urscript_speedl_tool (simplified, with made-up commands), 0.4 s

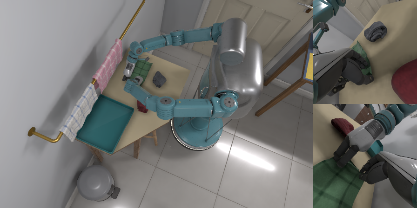R -61 1372 776, -15 99 1, -37 -5 -93, 0, tips 15 40 123, 21 54 125, 4 55 124. L 5 1397 727, -9 99 5, -38 1 -92, 35, tips 15 -21 125, 21 -72 126, 4 -70 126. Base. Camera 2213, 9 91 40, 100 -10 0

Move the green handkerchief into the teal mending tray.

right: speedl(in_tool([0.000, 0.000, 0.000, 0.00, 0.00, 0.00]), a=5)
right: rq_move(255)
right: set_thumb([0.000, 0.000, 0.000])
right: set_index([0.000, 0.000, 0.000])
right: set_middle([0.000, 0.000, 0.000])
left: speedl(in_tool([0.001, -0.010, -0.001, 0.03, -0.01, 0.00]), a=5)
left: rq_move(205)
left: set_thumb([0.000, -0.012, 0.000])
left: set_index([0.000, 0.013, 0.000])
left: set_middle([0.000, 0.015, 0.000])
set_base([0.000, 0.000, 0.000])
